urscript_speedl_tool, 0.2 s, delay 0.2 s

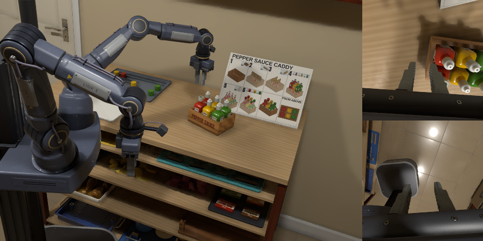R -97 721 936, 0 100 0, -1 0 -100, 40. L 149 785 1730, 0 100 1, 77 0 -64, 24. Base. Camera 962, 4 50 86, 100 -7 0

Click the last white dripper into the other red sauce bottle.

speedl(in_tool([0.000, 0.000, 0.000, 0.00, 0.00, 0.00]), a=5) # right
rq_move(162) # right
speedl(in_tool([0.034, -0.276, 0.038, 0.00, -0.01, -0.35]), a=5) # left
rq_move(199) # left
set_base([0.000, 0.000, 0.00])
